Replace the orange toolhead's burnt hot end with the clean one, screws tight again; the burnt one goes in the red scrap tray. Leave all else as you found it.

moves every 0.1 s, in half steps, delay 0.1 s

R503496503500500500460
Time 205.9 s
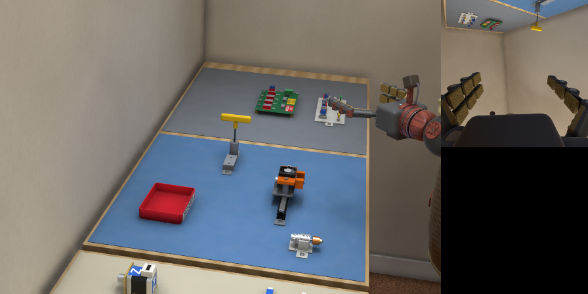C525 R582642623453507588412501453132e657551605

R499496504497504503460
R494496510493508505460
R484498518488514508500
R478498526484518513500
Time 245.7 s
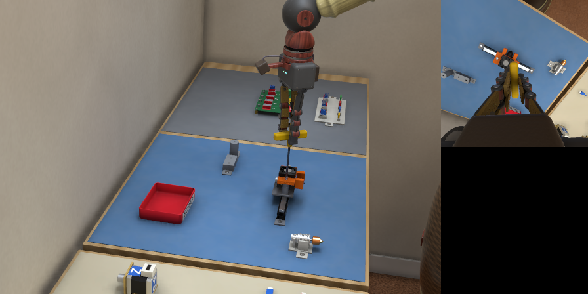C525 R547664616501600500536500407014e644556626

R502498501499390502500
R503498500499386502500
R503498500499384502500
R503498500499384502500
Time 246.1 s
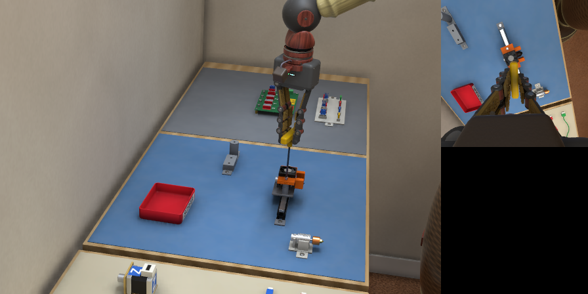C525 R547664616501600501592500461014e644556626

R503498500499386502500
R503498500500386500500
R503498500500384500500
R502498501500384500500
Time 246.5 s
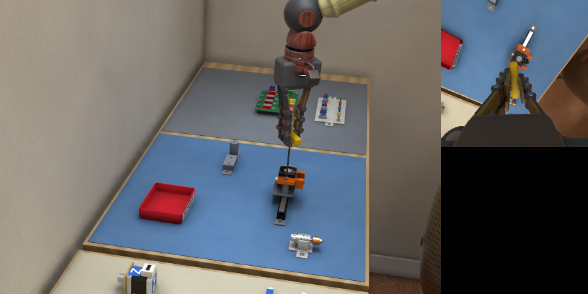C525 R547664616500600501590500544014e644556626

R502498501497386500500
R502498501497386500500
R503498500500384500500
R503498500500384500500
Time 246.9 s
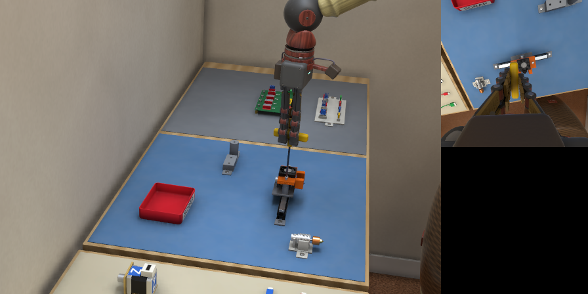C525 R547664616499600500525501597014e644555626

R503498500500386500500
R503498500499386502500
R504498501499384502500
R503498500500384500500
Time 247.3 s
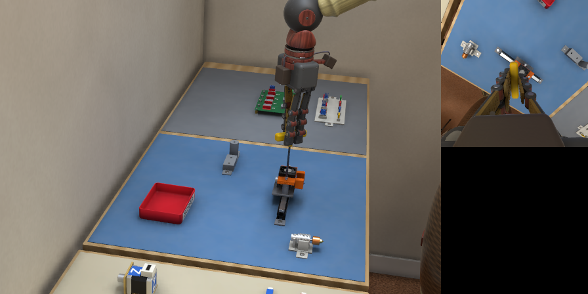C525 R547664616499600499443500582014e644555626

R503498500500386500500
R503498500500386500500
R504498501499386502500
R504498501499384502500
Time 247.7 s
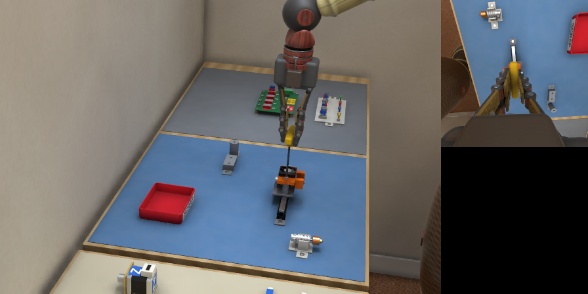C525 R547664616501600499401501512014e644555626

R504498501499384502500
R503498503500384500500
R503498503500386500500
R503498503499390502500
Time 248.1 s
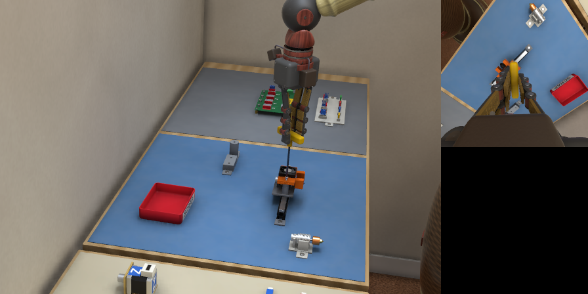C525 R547664616502600499427500432014e643555626

R504498501499410502500
R503498500499436502500
R503498500500466500500
Re506532500
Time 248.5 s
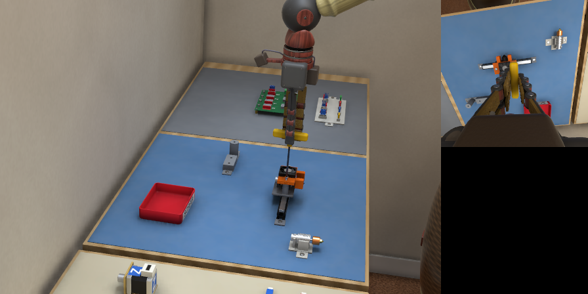C525 R547664616501600499477500403014e643555626

Re507532501
Re507532501
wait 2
R502496501
R502492501
R504490501
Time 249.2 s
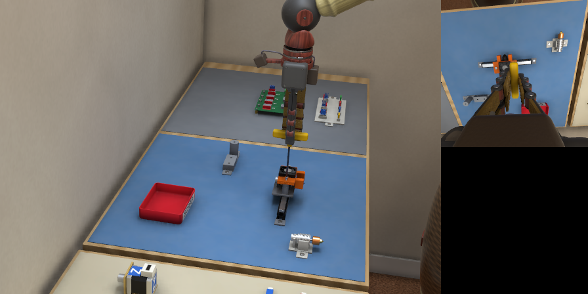C525 R547664616502600500479500402014e643555626

R504486501499508502500
R504484501499546502500
R503484503500586500500
R502488504500604500500
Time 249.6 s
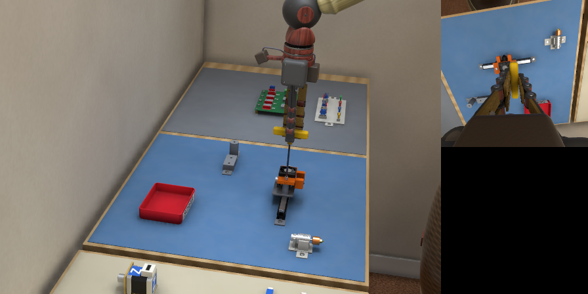C525 R547662616501600499465499406014e644555626

R502490507500608500500
R505490510498610499500
R505492512498610499500
R505494515500608500500
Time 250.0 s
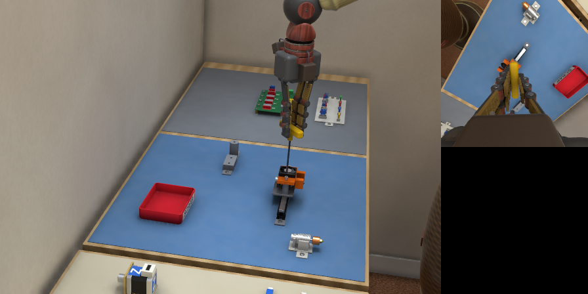C525 R547660617501600498409500460014e645554627

R505496515500608500500
R504496517500610500500
R506496518500610500500
R504496520500608500500
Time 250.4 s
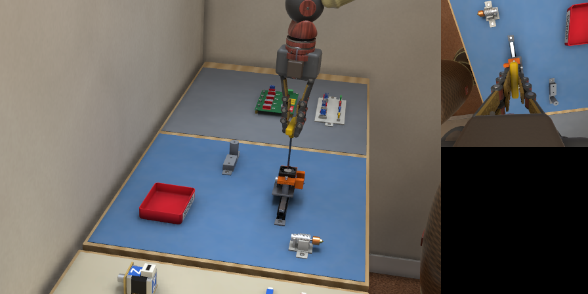C525 R548660620500600498408500539014e646553628

R506496521498608499500
R506498521498610499500
R507498519500610500500
R507496519500610500500
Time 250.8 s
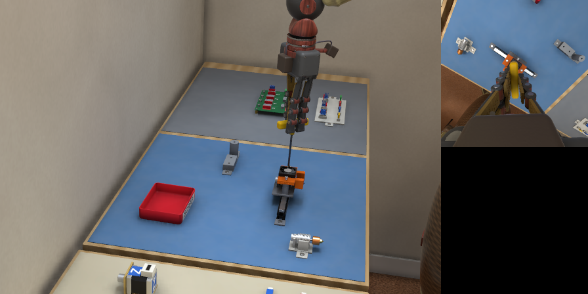C525 R548660624499600499465501594014e647553629

R506494518500610500500
R504494517500610500500
R505496515498608499500
R507498514498608499500
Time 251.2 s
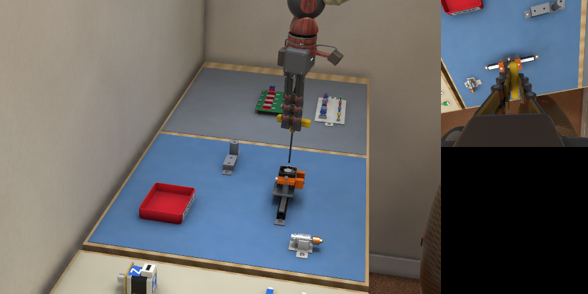C525 R549660628499600500544500590014e648553629

R505498512500610500500
R504500511500610500500
R505502510500610500500
R505504507500610500500
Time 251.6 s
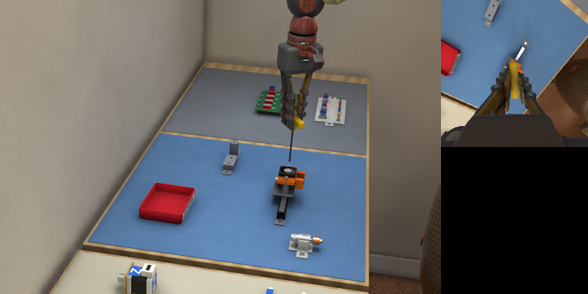C525 R549660630500600500595500530014e648553630

R505504504500608500500
R504504501500608500500
R504504501500610500500
R504502501499610502500
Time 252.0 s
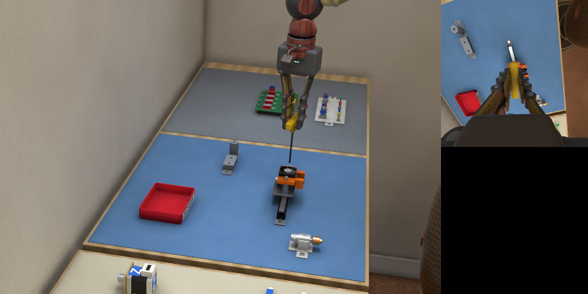C525 R550662631501600500587499451014e647553630

R504500501499602502500
R503498500500564500500
R503498500500524500500
hold
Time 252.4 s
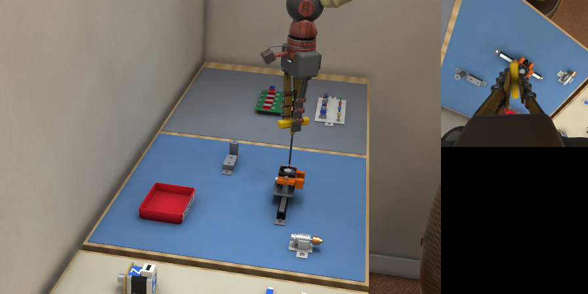C525 R550663631501600500540499408014e647553630

hold
hold
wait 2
R502500501
R503504503
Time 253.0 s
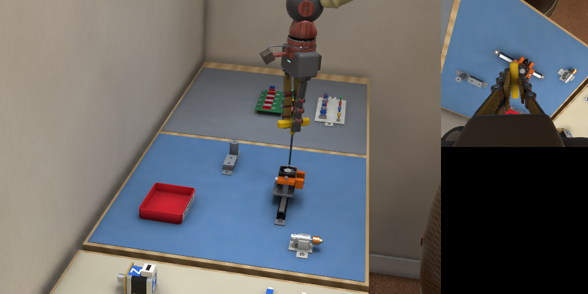C525 R550663631501600500536499407014e647553630

R503506503
R503506500
R503502500
hold
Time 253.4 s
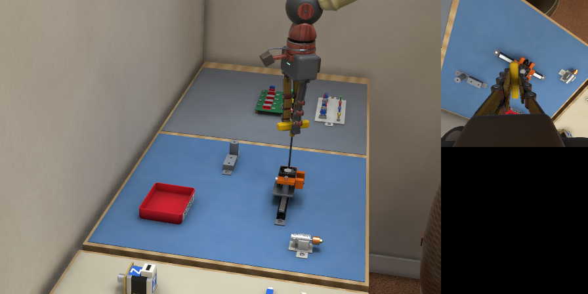C525 R550665631501600500536499407014e646553630

hold
R502498501500452500500
R502498501500406500500
R502498501500386500500
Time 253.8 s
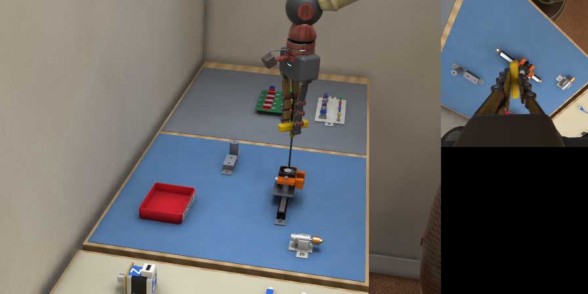C525 R550665631501600500556499417014e646553630

R503498500499384502500
R504498501499384502500
R503498500499384502500
R503498500500384500500
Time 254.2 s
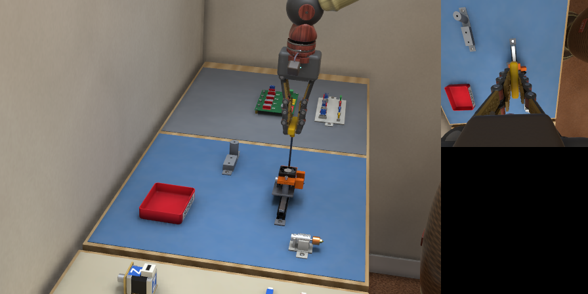C525 R550665631500600500599500488014e646553630

R503498500500386500500
R503498500500386500500
R502498501500384500500
R502498501500384500500
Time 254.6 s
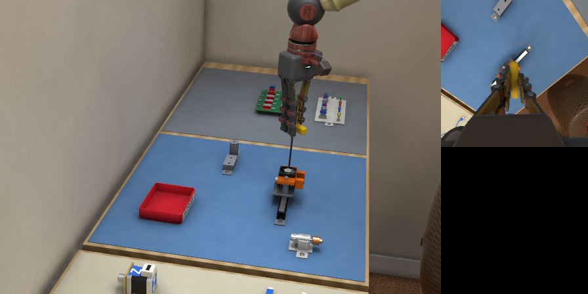C525 R549665631499600501574500567014e647553630

R502498501500384500500
R503498500500384500500
R503498500500384500500
R504498501500386500500
